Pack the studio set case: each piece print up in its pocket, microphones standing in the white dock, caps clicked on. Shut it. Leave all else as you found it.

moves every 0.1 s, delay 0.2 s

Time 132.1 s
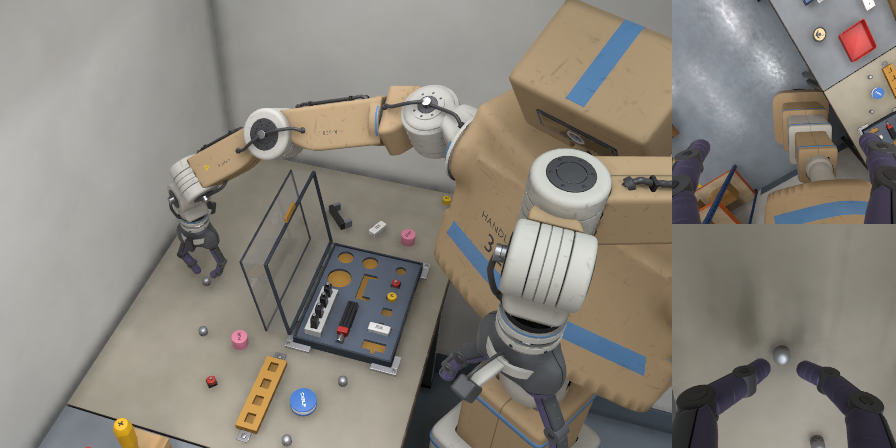C545 R426804520500600499595500469022t500480646i500519647e474701511 L543669352498600499434500575126t500575646i500426647e601614376

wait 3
R501502500501500501500t500495500i500506500
R500507500
R500510500
R502510500
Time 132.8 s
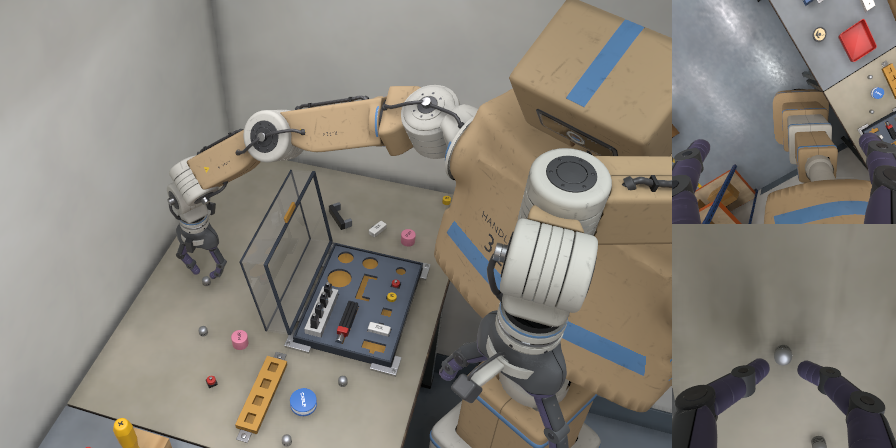C545 R425805520499600500595501469029t500476646i500522647e474703509 L543669352498600499434500575126t500575646i500426647e601614376

R503508499
R503505499
hold
hold
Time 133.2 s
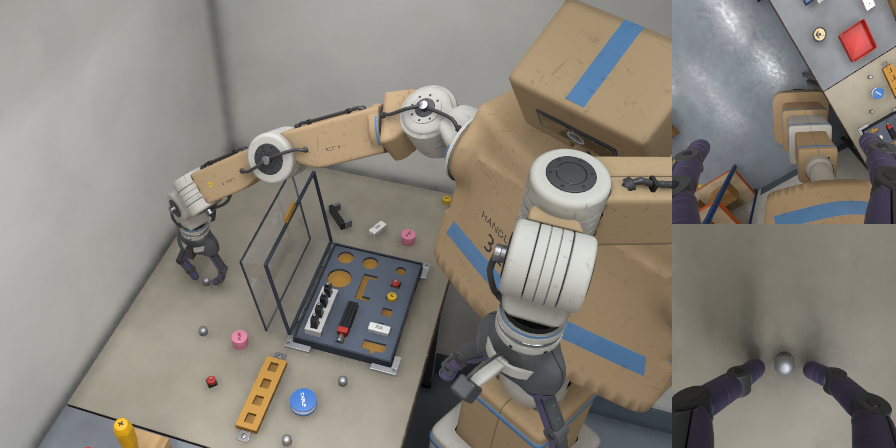C545 R425810520500600500595500469033t500475646i500525647e476710505 L543669352498600499434500575126t500575646i500426647e601614376

hold
R503497501t500506500i500495500
R504497502
Rt500506500i500495500
Rt500506500i500494500
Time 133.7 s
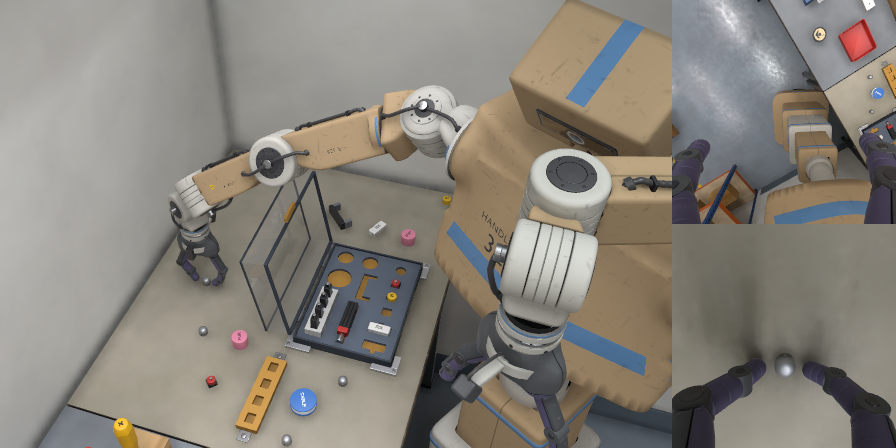C545 R425810520499600500595501469026t500479646i500522647e476710506 L543669352498600499434500575126t500575646i500426647e601614376

Rt500506500i500494500
Rt500506500i500494500
Rt500501499i500498499
Rt500505498i500493497
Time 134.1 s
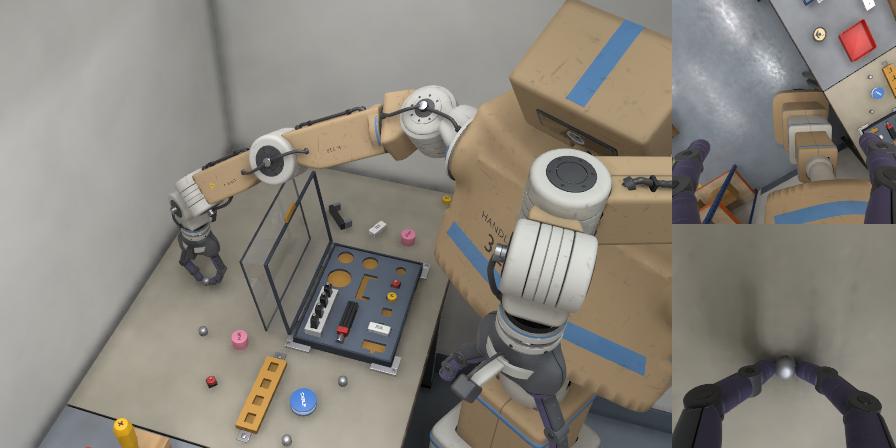C545 R425810520499600500595501469015t500485647i500517647e476710506 L543669352498600499434500575126t500575646i500426647e601614376

Rt500508496i500487495
R503496500t500511496i500485494
R503485500t500510496
R503472501t500510496
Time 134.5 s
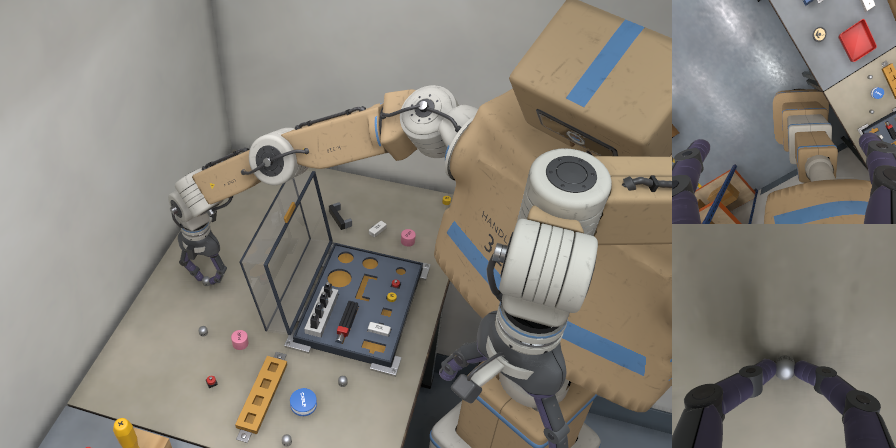C545 R425810520499600500595501469013t500486646i500516646e476709506 L543669352498600499434500575126t500575646i500426647e601614376

R507457505500501500500i500485494
R513449512
R525455525500502499500
R536468537500503499500
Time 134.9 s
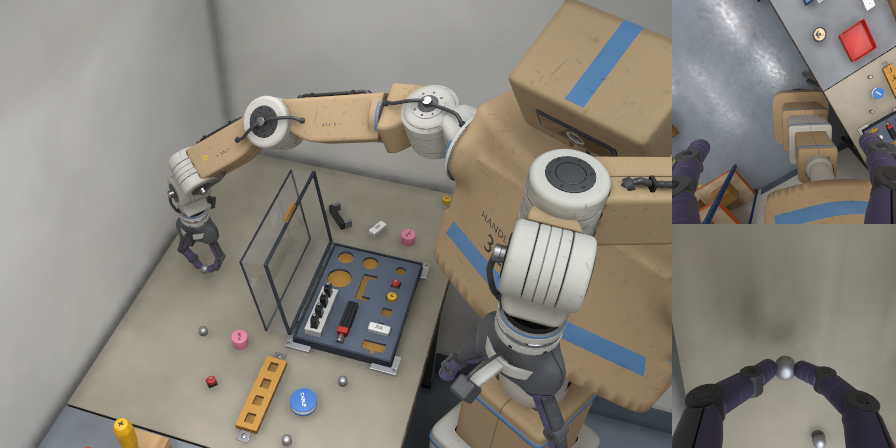C545 R427795523498600500595502468013t500486646i500516646e475692520 L543669352499600499434500575126t500575646i500426647e601614376

R542483546500505499500
R543493548500505499500
R544497549500505499500
R544498548499505499500e534497530
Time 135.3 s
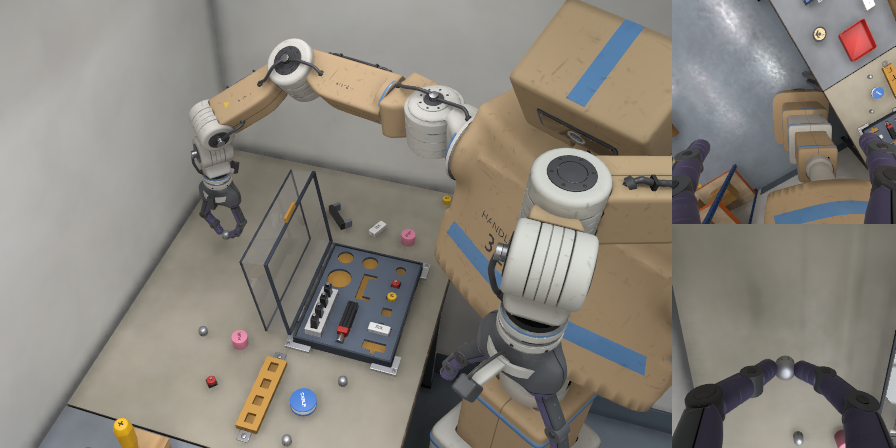C545 R442787540499600501593501463013t500486646i500516646e487684541 L544669352498600499434500575126t500575646i500426647e601614376

R545498548500505499500
R547499545499505500500
R552498538500505500500
R556498527500505500500
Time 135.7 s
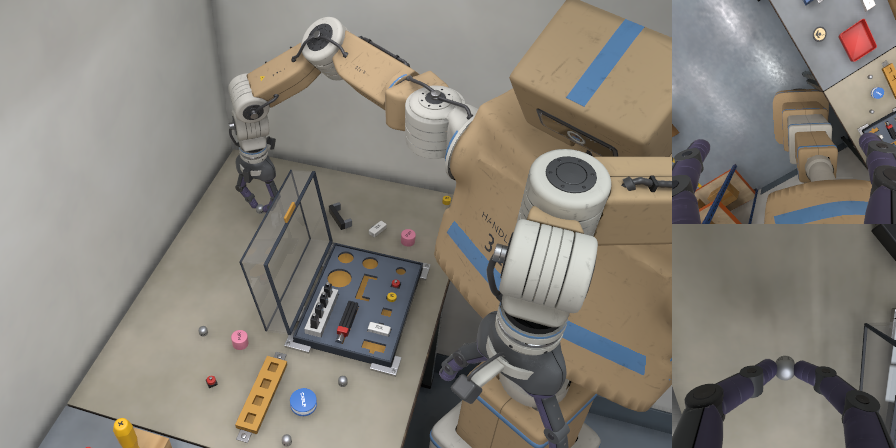C545 R460787560499600501590501457013t500486646i500516646e503682553 L543669352499600499434500575126t500575646i500426647e601615376

R559498511500505500500
R563498496500506499500e551494516
R562498484500505499500
R561498478499505500500
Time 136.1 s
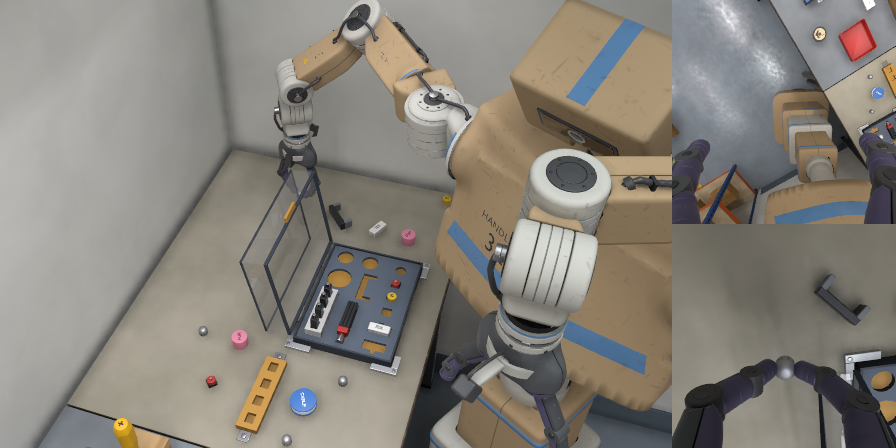C545 R483787566500600501587501450013t500486646i500516646e523678561 L544669352498600499434500575126t500575646i500426647e601615376

R556498470499505500500
R549499461499505500500e535498501
R529499450499505499500e513505500
R509499441499505499500 Le501499500
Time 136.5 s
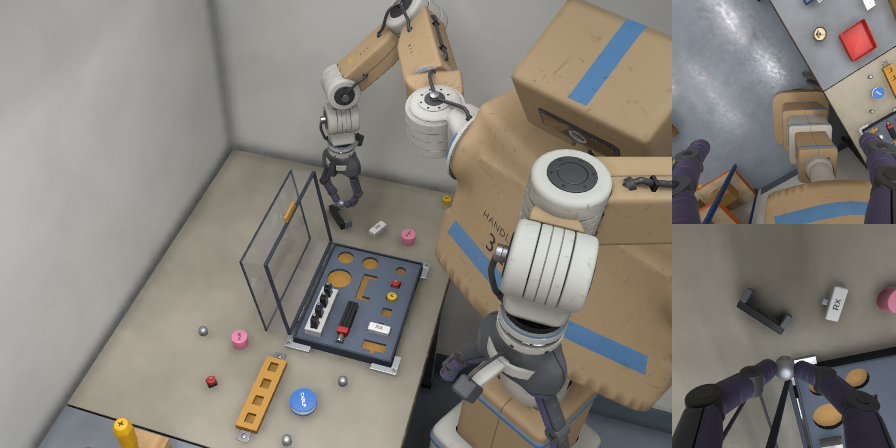C545 R506787554499600501583501444013t500486646i500516646e541675564 L544669352498600499434500575126t500575646i500426647e601615376

R492499437500505499500
R485499437500505500500
R482499440499504500500
R480498442499503500500
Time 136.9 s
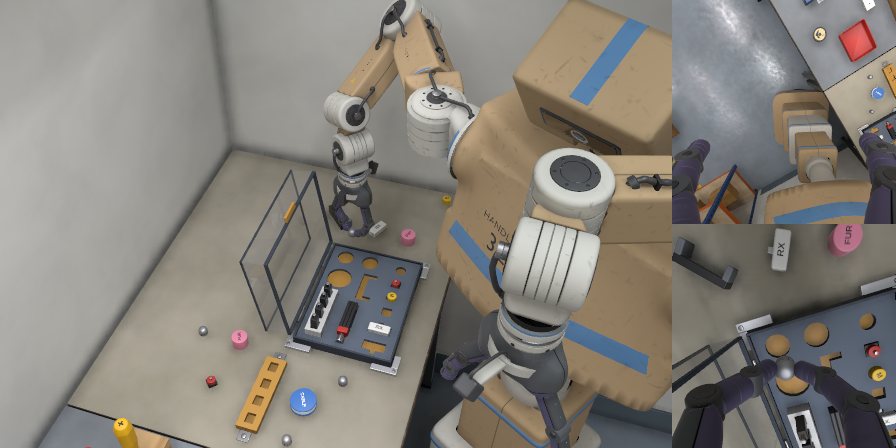C545 R506787529500600501578501438013t500486646i500516646e529681563 L543670352498600499434500575126t500575646i500426647e601614376

R481498448e422503466
R483499458500502500500e435500464
R488503473499501499500e461501473
R490506488e480501485
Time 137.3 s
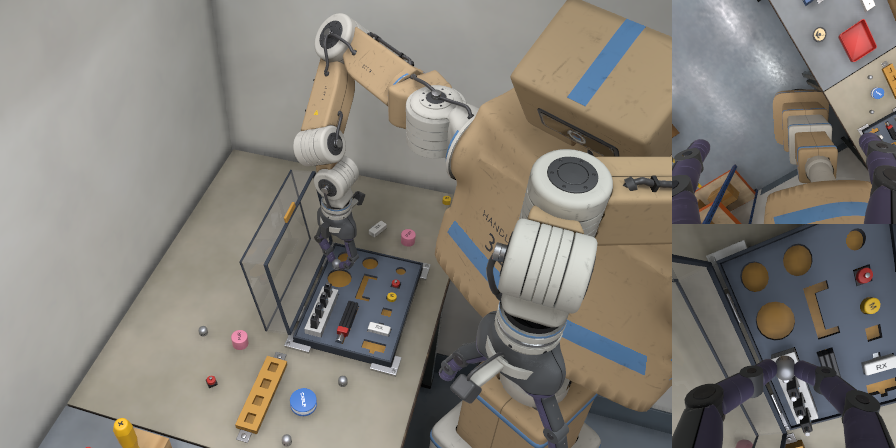C545 R497787508499600501577501436013t500486646i500516646e499683550 L543670352498600499434500575126t500575646i500426647e601615376

R494505497
hold
hold
hold
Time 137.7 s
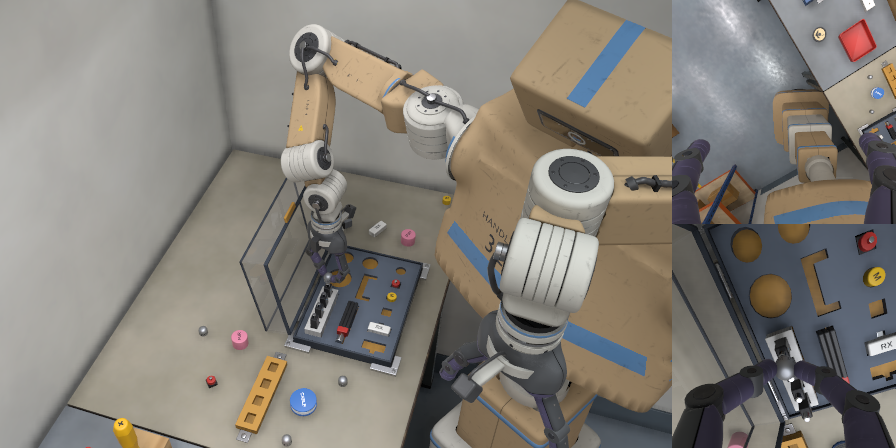C545 R494789505500600500576500436013t500486646i500516646e493683546 L544669352498600499434500575126t500575646i500426647e601614376

hold
hold
R501499501
hold
hold
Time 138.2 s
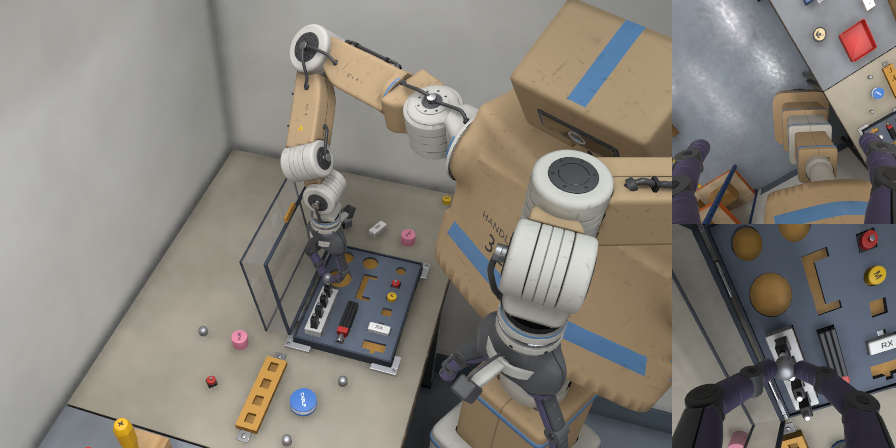C545 R494789505500600500576500436013t500486646i500516646e494683546 L543669352498600499434500575126t500575646i500426647e601614376

hold
R501504501
R501509502
R502509502
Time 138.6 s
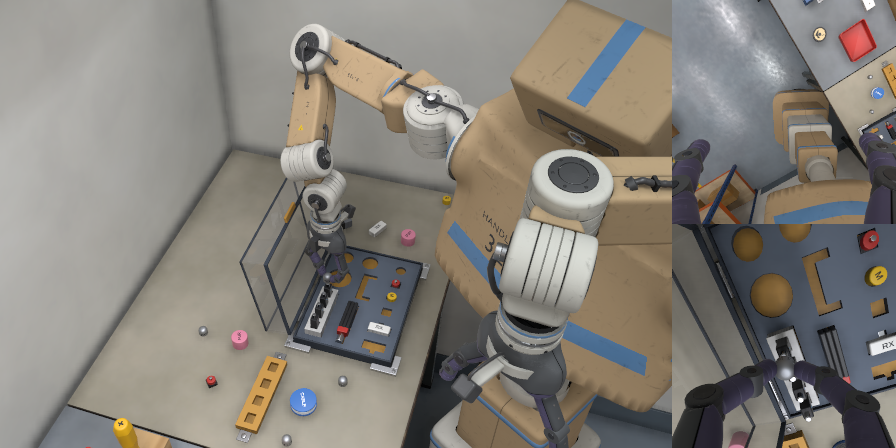C545 R494790505500600500576500435013t500486646i500516646e493683546 L543669352498600499434500575126t500575646i500426647e601614376

R502505501
R502503500
R501502500
hold
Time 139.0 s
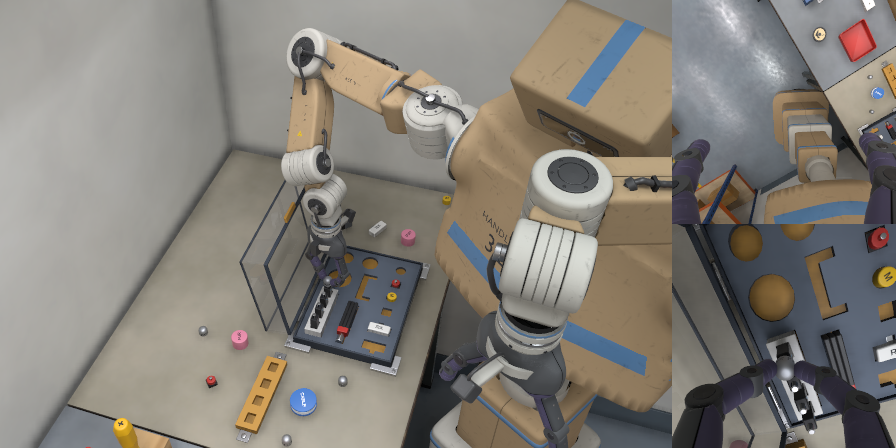C545 R494794506500600500576500436013t500486646i500516646e492684545 L543669352498600499434500575126t500575646i500426647e601614376

hold
hold
R502500500t500516493i500476489
R501501500t500524487i500465480
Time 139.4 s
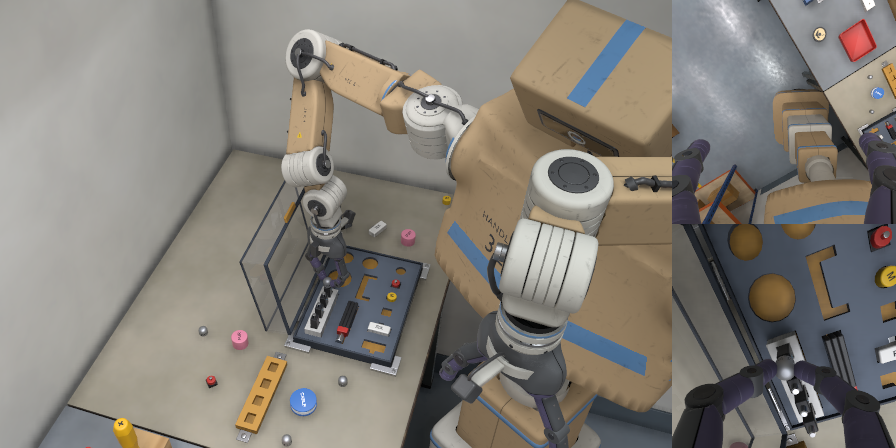C545 R494794506500600500576500436013t500486646i500516646e492684545 L543669352498600499434500575126t500575646i500426647e601614376

R501502500i500465479
R501502500t500524487i500465479
R502502500
R501504500
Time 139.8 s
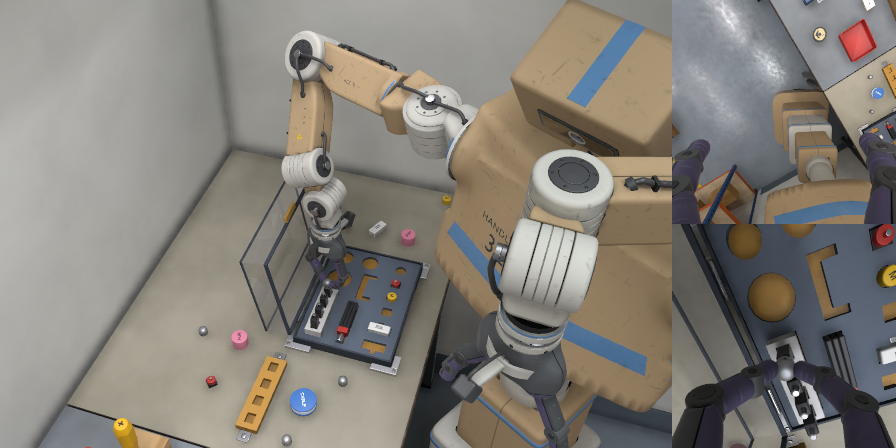C545 R494795506500600500576500436011t500487645i500515646e491685544 L543669352498600499434500575126t500575646i500426647e601614376

R501506500
R501507500
hold
hold
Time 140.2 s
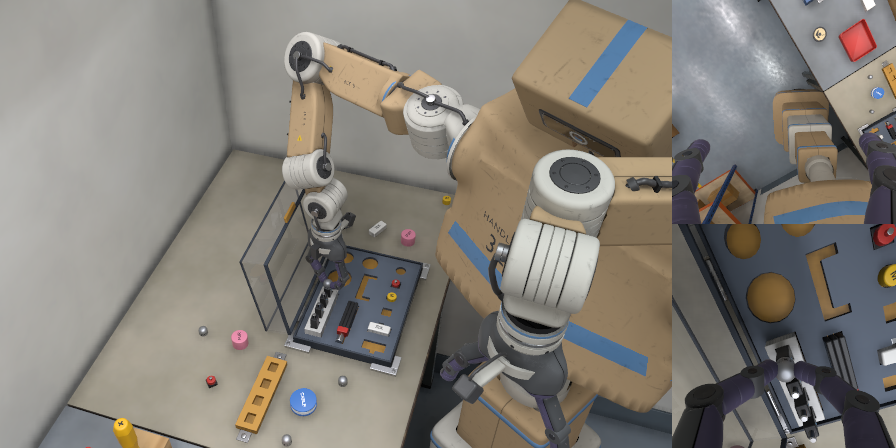C545 R494796506500600500576500435011t500487645i500515645e491685544 L544669352498600499434500575126t500575646i500426647e601614376

hold
R501502500t500513495i500481493
R502500500t500499500i500499500
R502500500t500498500i500502500
R502500500t500496500i500503500
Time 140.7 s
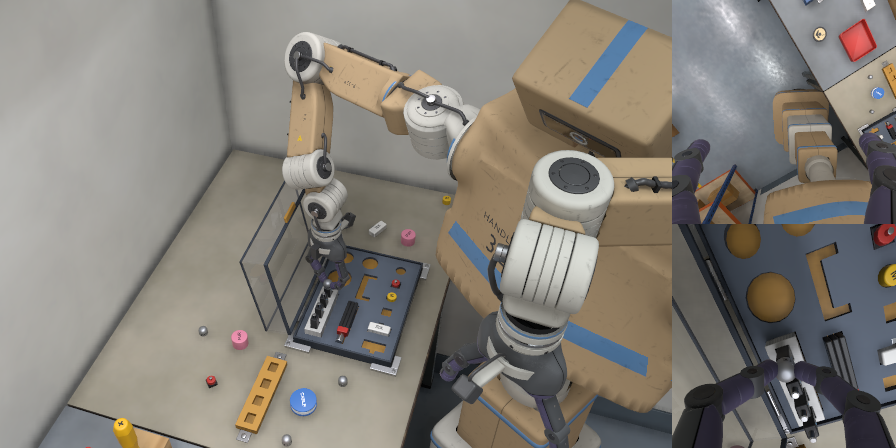C545 R494796506500600500576500435013t500487645i500516646e491685544 L543670352498600499434500575126t500575646i500426647e601615376

R501496500t500491500i500507500
R501490500t500490500i500509500
R502485499t500493501i500505501
R503484498
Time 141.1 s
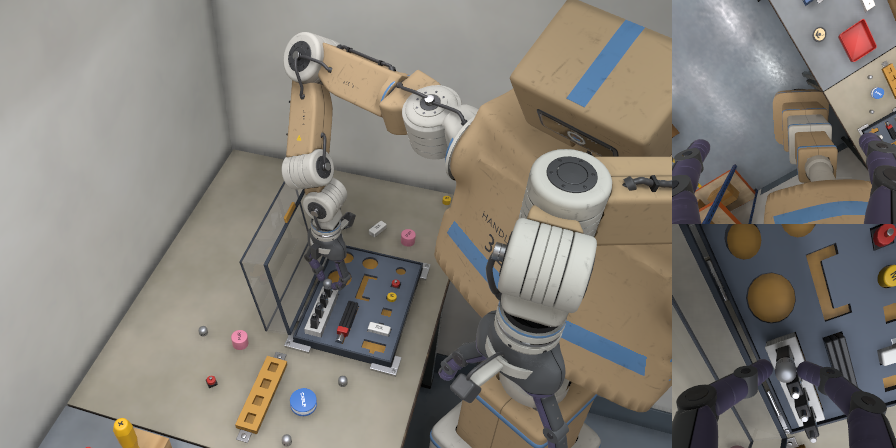C545 R494794506500600500576500436028t500478645i500522646e492684545 L543669352498600499434500575126t500575646i500426647e601614376

R509490491
R516497479501499501500
R520501463501494500500
R517502451500488500500
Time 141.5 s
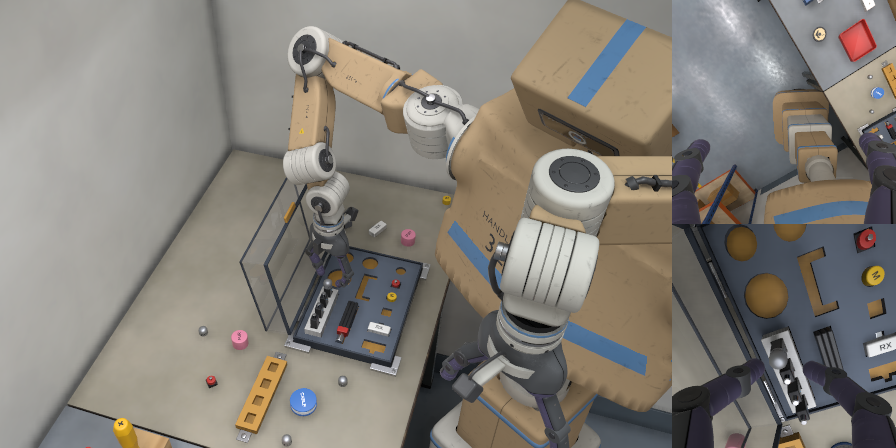C545 R497791502500600500577501436033t500475646i500524647e490685543 L544669352498600499434500575126t500575646i500426647e601614376

R507502442500483500500
R495502439500480500500
R484502439500478500500
R476502443500478500500
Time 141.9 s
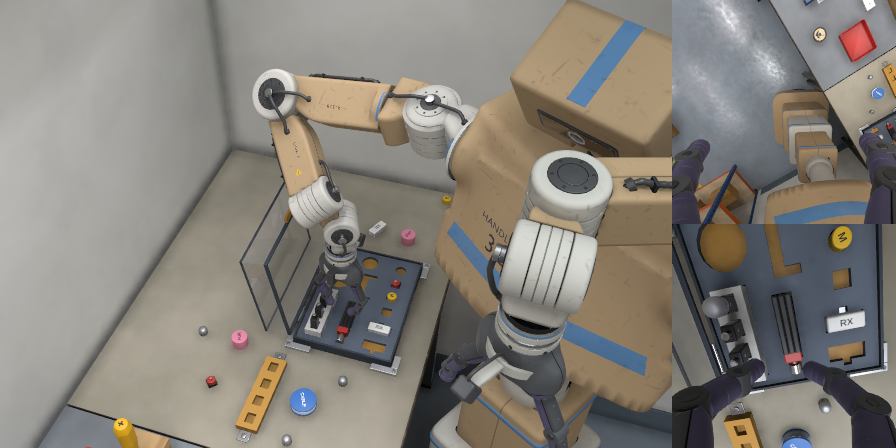C545 R500792480500600500589501454033t500475646i500524647e474693517 L543670352498600499434500575126t500575646i500426647e601614376

R466502449500478500500
R457501458500478500500
R449501472499479500500
R442502485499480501500
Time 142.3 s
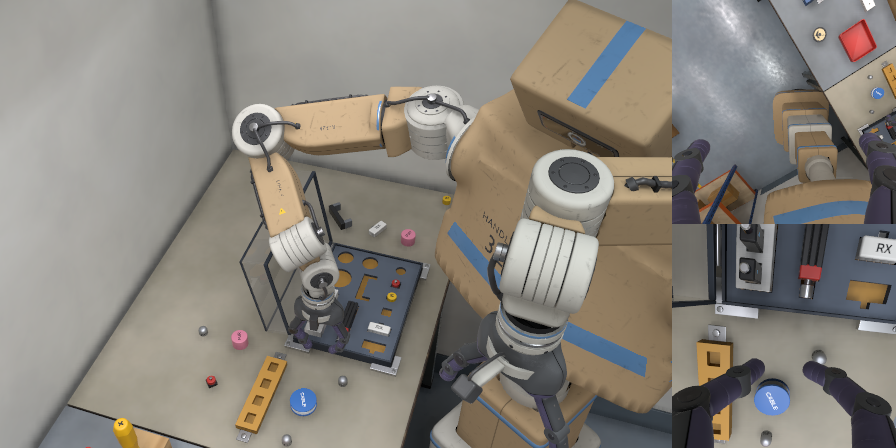C545 R486794458500600501599500484033t500475646i500524647e469694499 L543669352498600499434500575126t500575646i500426647e601614376

R439502500499485501500
R440501510500490501500
R440501517500495501500e499495498
R441502521e499499494
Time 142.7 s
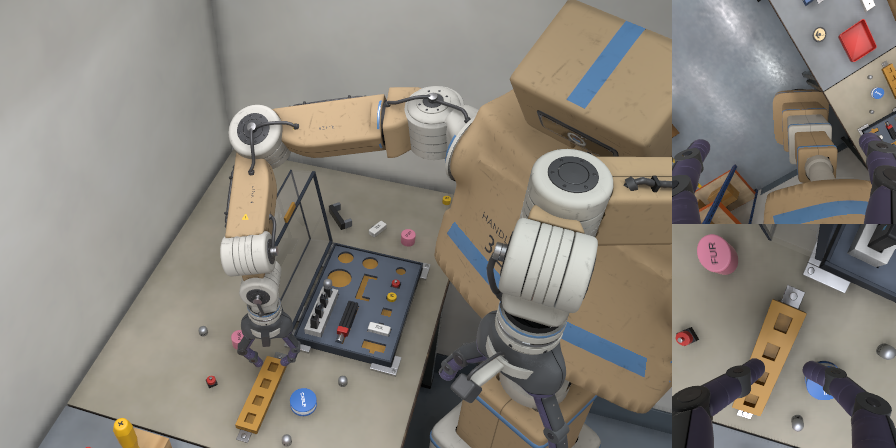C545 R461795456501600500600499506033t500475646i500524647e469692498 L543669352498600499434500575126t500575646i500426647e602614376

R444502526e500501493
R448502533
R454501542
R466502547
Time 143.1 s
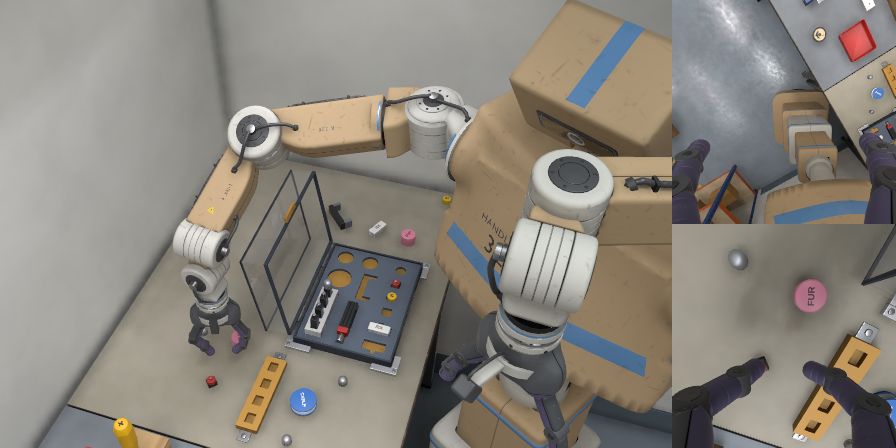C545 R437797467501600500600499508033t500475646i500524647e469692495 L543669352498600499434500575126t500575646i500426647e602614376

R482505546
R497508535
R504512521
R504514508
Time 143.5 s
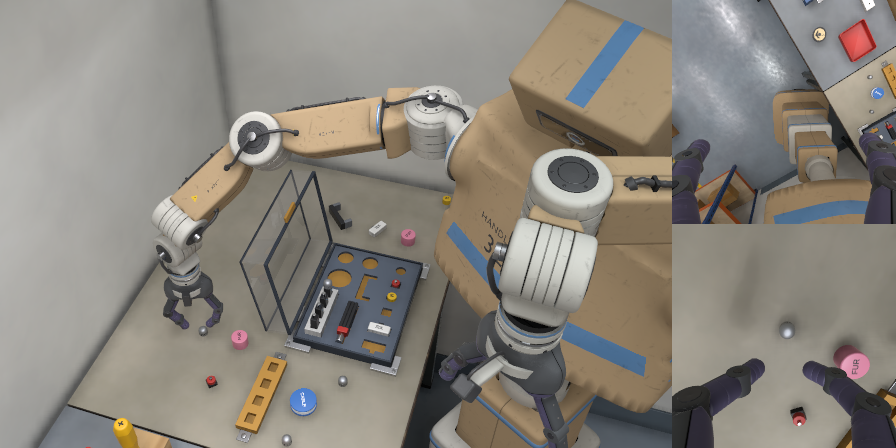C545 R428799484500600500600500508033t500475646i500524647e470695499 L543669352498600499434500575126t500575646i500426647e602614376

R503510500
hold
hold
hold
